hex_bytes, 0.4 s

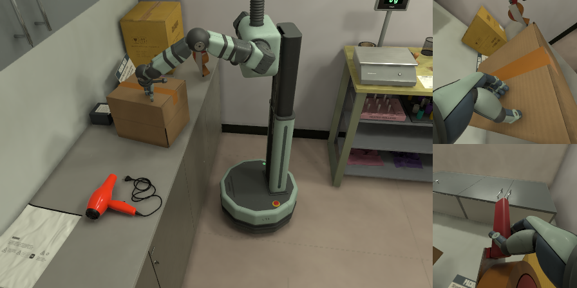R -128 846 1923, -83 3 -56, -13 -98 14, 0, tips 37 37 98, 14 52 105, 4 37 101, -9 41 99. L -349 829 1361, 0 100 0, 23 0 -97, 45, tips 12 -9 105, 17 -67 105, 3 -67 105, -10 -66 102. Base. Camera 1895, -3 64 76, 100 4 0

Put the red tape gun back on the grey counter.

7D65B99369907CF751FFF800800800800800800800800800800800800800806802800800800A488107CA7FC80180D800800800800800800800800800800
